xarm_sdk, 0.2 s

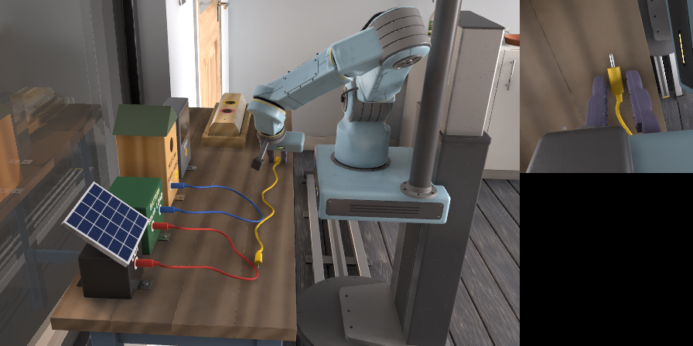R 302 134 15, -7 -46 -88, -99 13 1, 21. Base. Camera 285 1371 553, 4 -90 -43, -100 -5 2
arm.set_servo_cartesian([302.4, 134.0, 15.0, 179.6, -27.8, -97.4])
arm.set_gripper_position(246)
base.move(0.0, 0.0, 0.0)

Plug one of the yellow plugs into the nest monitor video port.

arm.set_servo_cartesian([301.6, 134.5, 15.0, 179.6, -27.8, -97.4])
arm.set_gripper_position(0)
